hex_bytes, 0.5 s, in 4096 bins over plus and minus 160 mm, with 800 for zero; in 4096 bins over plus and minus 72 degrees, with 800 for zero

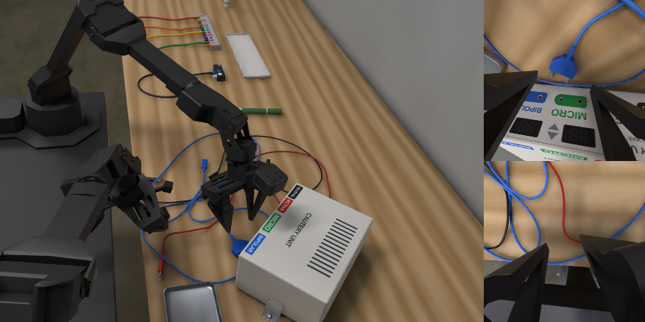R -94 699 612, 34 92 19, 50 0 -87, 35. L 65 696 622, 16 94 -30, 74 9 66, 59. Camera 763, 6 65 75, 100 -10 0

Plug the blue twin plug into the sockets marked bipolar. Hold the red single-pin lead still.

7E77CE8587B07E28517837757BF93D7958189531A3
